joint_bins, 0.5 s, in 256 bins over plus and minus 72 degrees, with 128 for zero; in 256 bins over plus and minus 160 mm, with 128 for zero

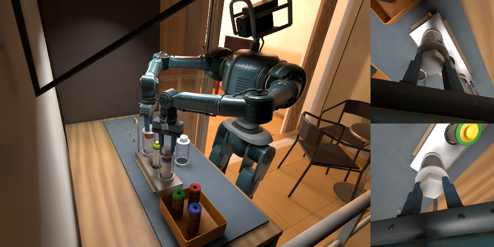R joints 90 27 -97 87 -90 83 100, 503 -103 200, 0 1 -100, 64 77 0, 35. L joints 91 26 -98 86 -89 83 -76, 504 97 200, 0 0 -100, 69 -72 0, 35. Torso joints 491. Base. Camera 824 744 671, -47 -77 -44, -87 49 7

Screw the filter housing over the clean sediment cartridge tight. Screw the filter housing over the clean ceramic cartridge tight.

130 128 125 129 129 126 149 0 128 128 128 127 128 129 110 0 128 128 128 128
